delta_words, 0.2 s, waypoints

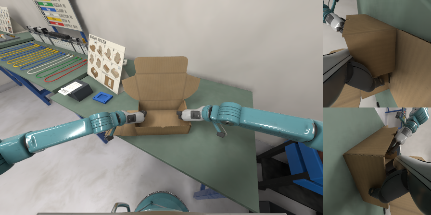R 125 450 346, -2 74 67, -100 -1 -3, 13, tips 15 35 123, 20 65 125, 4 62 125. L -120 471 364, -1 63 77, -100 1 -2, 0, tips 14 -40 124, 21 -52 124, 2 -51 125. Base. Head 0 49. Camera 1301, 0 75 66, 100 0 0

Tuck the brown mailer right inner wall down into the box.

R right 1 up 2 away 1 tipaway 0 close 13t506529486i500480493m501490496 L down 3 tipaway 0 open 1t506464480i499521488m503514493 B500500500
